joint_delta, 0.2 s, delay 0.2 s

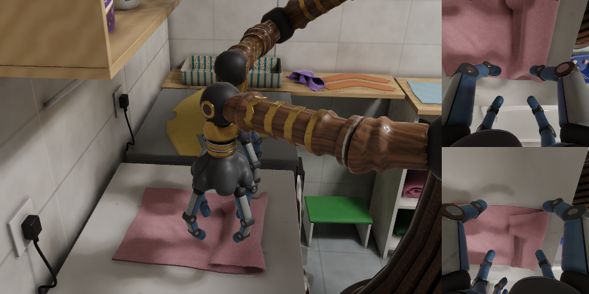R joints 54 57 -98 107 55 -92 -55, 607 -202 109, 1 0 -100, -34 94 0, 159, tips 0 -90 179, 87 0 179, 0 88 179, -89 0 179. L joints 21 61 -88 82 61 -87 81, 700 2 113, 0 0 -100, -94 -34 0, 90, tips 0 55 178, 54 0 178, 0 -54 178, -55 0 178. Torso joints 524. Camera 949 731 723, -28 -83 -48, -95 32 0

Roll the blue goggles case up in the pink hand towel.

R436493508509463485565501t500499500i502500499m500502500r500500500 L602508483568509480466501t500500500i501500500m500500501r499500501
